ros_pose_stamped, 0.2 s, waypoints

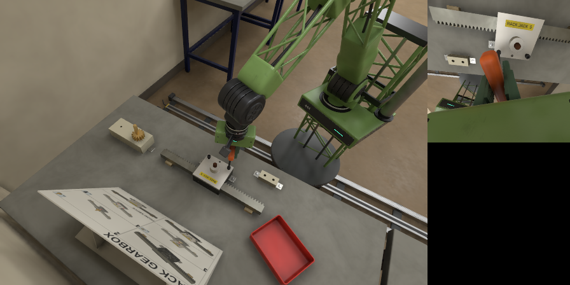R 811 71 135, 1 1 -100, 74 -68 0, 17. Base. Camera 1104 368 763, -35 -48 -81, -84 55 4
pose: {position: {x: 0.8112, y: 0.0711, z: 0.1346}, orientation: {x: -0.916, y: -0.402, z: -0.004, w: 0.002}}
gripper: {position: 0.0168}
base: {forward: 0.0000, left: 0.0000, turn_left: 0.000}

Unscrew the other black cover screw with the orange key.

pose: {position: {x: 0.8112, y: 0.0711, z: 0.1295}, orientation: {x: -0.915, y: -0.402, z: -0.004, w: 0.002}}
gripper: {position: 0.0000}
base: {forward: 0.0000, left: -0.0001, turn_left: 0.000}
